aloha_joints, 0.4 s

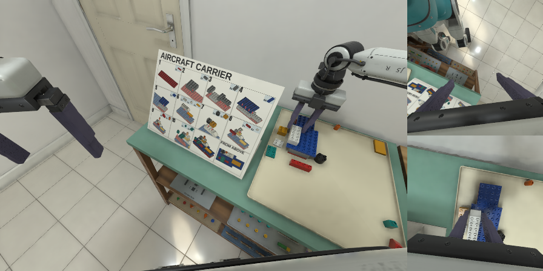R joints 97 55 -109 78 -83 78 55, 525 -394 54, 0 0 -100, -55 -83 0, 40. L joints 132 61 -108 124 -63 95 -119, 340 250 244, 0 0 -100, 0 100 0, 128. Torso joints 333. Base. Camera 146 -7 497, 64 -6 -77, -9 -100 0
[2.308, 1.058, -1.887, 2.156, -1.096, 1.660, -2.078, 1.00, 1.691, 0.954, -1.903, 1.357, -1.454, 1.356, 0.965, 0.31, 0.333, 0.000, 0.000, 0.000]

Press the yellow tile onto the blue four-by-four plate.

[2.308, 1.059, -1.887, 2.157, -1.097, 1.660, -2.078, 1.00, 1.705, 0.958, -1.898, 1.363, -1.452, 1.373, 0.968, 0.36, 0.333, 0.000, 0.000, 0.000]
